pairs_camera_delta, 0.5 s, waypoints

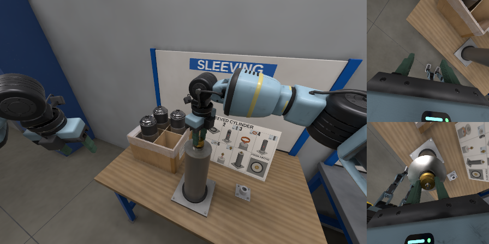R 61 67 510, 1 82 57, 70 -41 58, 34. L -323 87 417, -3 65 76, 99 -6 9, 66. Base. Camera 1443, 0 -82 -57

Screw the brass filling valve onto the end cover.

R: position x=+0 y=+0 z=-1 rotation rx=-0.1 ry=+28.8 rz=+19.9 grip=-34 | L: position x=+0 y=+0 z=+0
